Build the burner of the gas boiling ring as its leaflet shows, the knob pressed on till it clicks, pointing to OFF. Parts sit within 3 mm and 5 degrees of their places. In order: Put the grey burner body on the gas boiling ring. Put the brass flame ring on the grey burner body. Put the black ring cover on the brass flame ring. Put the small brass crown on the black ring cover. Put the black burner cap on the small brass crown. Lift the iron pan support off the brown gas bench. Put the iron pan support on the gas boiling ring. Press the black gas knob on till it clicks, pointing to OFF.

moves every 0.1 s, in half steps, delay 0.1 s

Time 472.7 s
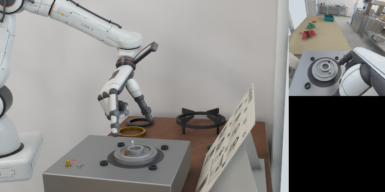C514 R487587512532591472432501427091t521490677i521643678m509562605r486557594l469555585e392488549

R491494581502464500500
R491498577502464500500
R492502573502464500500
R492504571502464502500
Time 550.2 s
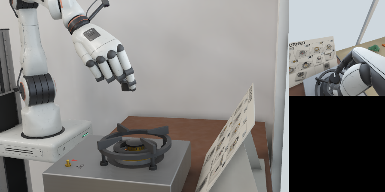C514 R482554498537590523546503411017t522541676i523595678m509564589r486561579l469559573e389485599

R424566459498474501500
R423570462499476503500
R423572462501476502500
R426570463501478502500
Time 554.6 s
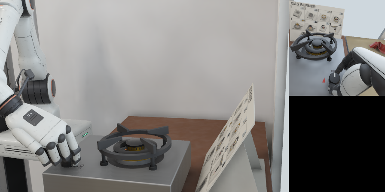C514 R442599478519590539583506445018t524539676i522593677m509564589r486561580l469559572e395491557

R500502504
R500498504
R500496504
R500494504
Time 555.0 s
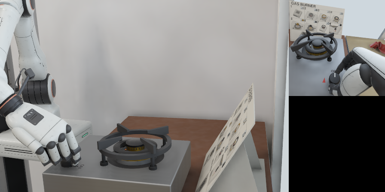C514 R442599478518590539583507445018t523540676i522594677m509564589r486561580l469559572e395491558

R501494502t501522494i503478494m500500499r499501499
R501494502t502523493i504477493
Rt502526492i504474492
Rt503529490i505471490
Rt502522494i504478494
Rt501507498i502493498
Rt500499500i500501500l500500501
R501494502500498500500t500499500i500501500l500500501
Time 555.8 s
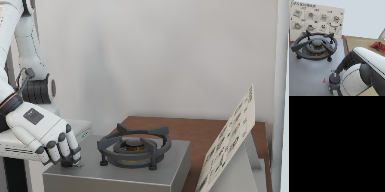C514 R442598478518590539583507445018t522540676i522595678m509564588r485562579l469559572e395491558

Rt500499500i500501500l501500500
Rt500498500i500502500l501500500
Rt500493500i500506500m500499503r500499502l501499501
Rt500491500i500508500m500499508r500500505l500500504
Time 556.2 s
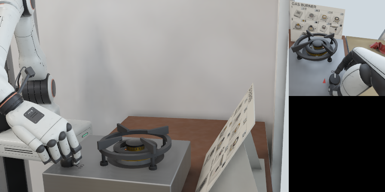C514 R442598478518590539584507445022t522537676i521597678m509564588r485562579l469559572e395491558

Ri500505500m500500510r500498506l501498507
Rm500500509r500497509l501499504
R499498503m500499508r500497507l501498506
R499486503m500499506r500500503l501498504
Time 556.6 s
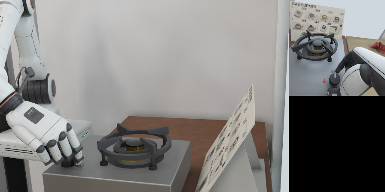C514 R442598478518590539584507446034t522529676i521604678m509563599r485559587l469557579e395491558

R499468503m500500503r500500503l501498504
R497450502m500500502l501500502
R495434503t499500500l501500502
R487418510r500499502
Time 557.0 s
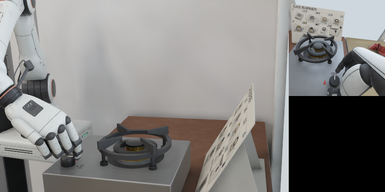C514 R442592478518590539584507445033t522528676i521604678m509562605r486558592l470555583e395490561

R480410517
R472418519
R469432521
R470448520
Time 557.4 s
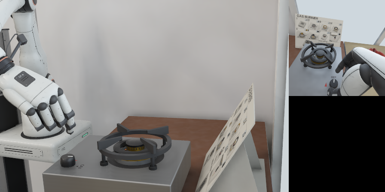C514 R437574481518591538583506445033t521528676i521604678m509562605r486557594l470555585e394487570

R477464516
R489482509
hold
hold
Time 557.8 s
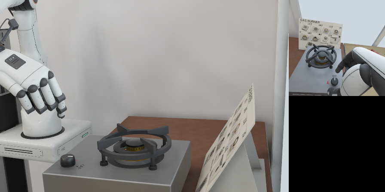C514 R432565484518591538583506445033t521528676i521604678m509562605r486557594l470555585e393486575

hold
hold
hold
hold
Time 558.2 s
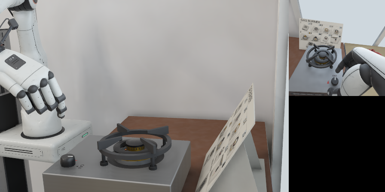C514 R433565484518590539584507445033t521528676i521604678m509562605r486557594l470555585e393486574

hold
hold
hold
hold
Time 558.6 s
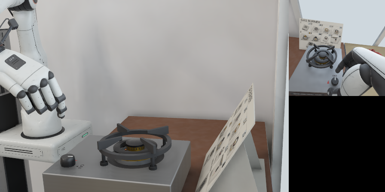C514 R433565484518590539584507446033t521528676i521604678m509562605r486557594l470555585e393486574

hold
hold
hold
hold
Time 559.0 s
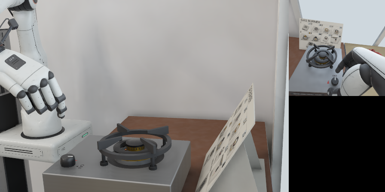C514 R433565484518590539584507446033t521528676i521604678m509562605r486557594l470555585e393486574

done
